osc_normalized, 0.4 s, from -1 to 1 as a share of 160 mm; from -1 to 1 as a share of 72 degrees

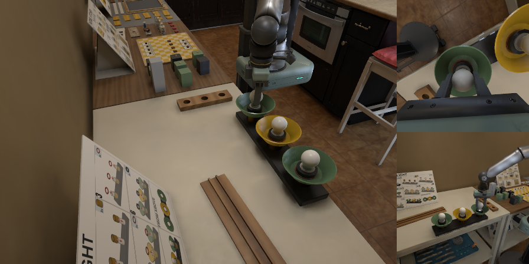R 401 -262 934, 0 0 -100, 92 -40 0, 43. Base. Camera 1055 -657 1424, -73 21 -65, 30 95 -3

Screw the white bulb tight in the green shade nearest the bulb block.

[0.000, -0.005, -0.002, 0.001, 0.005, -0.659, 0.30, 0.000, 0.000, 0.000]
